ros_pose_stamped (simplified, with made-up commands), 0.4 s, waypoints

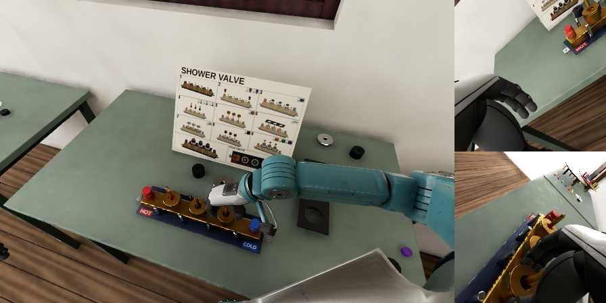R 341 -96 78, 0 0 -100, 57 82 0, 41, tips 15 16 124, 25 71 125, 6 72 126. L 340 389 154, 0 0 -100, -90 44 0, 56, tips 15 -11 124, 24 -82 126, 6 -83 125. Base. Head -19 50. Camera 110 -25 621, 61 -20 -77, -32 -95 0
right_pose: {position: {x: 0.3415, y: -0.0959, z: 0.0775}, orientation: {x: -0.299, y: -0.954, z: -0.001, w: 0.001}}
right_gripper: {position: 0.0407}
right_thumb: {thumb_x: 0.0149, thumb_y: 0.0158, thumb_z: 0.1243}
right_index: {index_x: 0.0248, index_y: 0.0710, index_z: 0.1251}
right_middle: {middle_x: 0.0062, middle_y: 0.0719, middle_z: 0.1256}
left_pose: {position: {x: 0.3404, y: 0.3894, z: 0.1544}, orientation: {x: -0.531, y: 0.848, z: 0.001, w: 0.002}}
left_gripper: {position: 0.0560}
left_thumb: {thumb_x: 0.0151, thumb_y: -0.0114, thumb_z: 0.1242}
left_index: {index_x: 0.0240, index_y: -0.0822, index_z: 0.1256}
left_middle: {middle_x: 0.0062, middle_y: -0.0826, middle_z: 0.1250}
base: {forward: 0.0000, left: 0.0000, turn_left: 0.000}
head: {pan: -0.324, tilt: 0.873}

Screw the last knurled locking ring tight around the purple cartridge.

right_pose: {position: {x: 0.3427, y: -0.0958, z: 0.0742}, orientation: {x: -0.493, y: -0.870, z: -0.001, w: 0.000}}
right_gripper: {position: 0.0258}
right_thumb: {thumb_x: 0.0160, thumb_y: 0.0357, thumb_z: 0.1207}
right_index: {index_x: 0.0237, index_y: 0.0634, index_z: 0.1235}
right_middle: {middle_x: 0.0060, middle_y: 0.0637, middle_z: 0.1223}
left_pose: {position: {x: 0.3409, y: 0.3895, z: 0.1540}, orientation: {x: -0.531, y: 0.848, z: 0.001, w: 0.002}}
left_gripper: {position: 0.0557}
left_thumb: {thumb_x: 0.0157, thumb_y: -0.0108, thumb_z: 0.1242}
left_index: {index_x: 0.0240, index_y: -0.0820, index_z: 0.1256}
left_middle: {middle_x: 0.0062, middle_y: -0.0829, middle_z: 0.1255}
base: {forward: 0.0000, left: -0.0001, turn_left: 0.000}
